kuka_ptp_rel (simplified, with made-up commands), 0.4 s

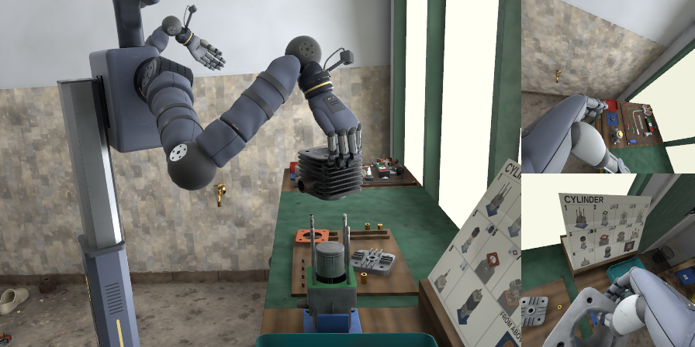R joints -26 59 63 115 51 -115 73, 307 -602 352, 16 27 -95, 9 -96 -26, 19, tips 14 30 124, 18 64 125, 5 64 125, -13 62 122, -28 60 109. L joints 41 80 1 126 74 -91 123, 479 369 555, 64 -54 -55, -44 -84 32, 96, tips 15 12 123, 21 -106 124, 4 -106 125, -13 -107 122, -28 -104 102. Torso joints 863. Base. Camera -273 -1347 576, 45 86 -26, 88 -48 -7

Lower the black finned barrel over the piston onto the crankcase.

R: PTP_REL {A1 -23.11, A2 3.81, A3 21.54, A4 -5.38, A5 6.56, A6 -0.04, A7 11.33}
R: GRIP(4.2)
L: PTP_REL {A1 0.25, A2 -0.34, A3 0.03, A4 -0.07, A5 -0.11, A6 -0.39, A7 -0.16}
